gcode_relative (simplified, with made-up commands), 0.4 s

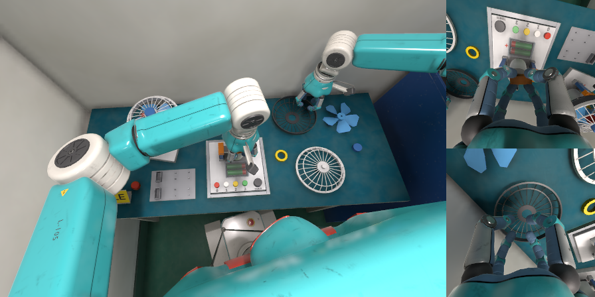R 485 -295 95, -1 1 -100, 0 100 1, 30, tips 0 -22 123, 21 0 123, 0 21 123, -21 0 123. L 357 1 176, 1 1 -100, -66 75 0, 21, tips 0 17 122, 17 0 122, 0 -17 122, -17 0 122. Base. Camera 168 91 694, 37 -9 -93, -29 -96 -2

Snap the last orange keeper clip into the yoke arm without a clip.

T1 G91 G1 X0.0 Y0.0 Z0.0 A0.0 B0.0 C0.0 S30.0
T2 G91 G1 X12.2 Y-26.4 Z14.6 A0.2 B-0.7 C30.5 S5.7
T2 M100 (index) -0.1 -1.0 0.0
T2 M100 (ring) 0.2 -1.0 0.8
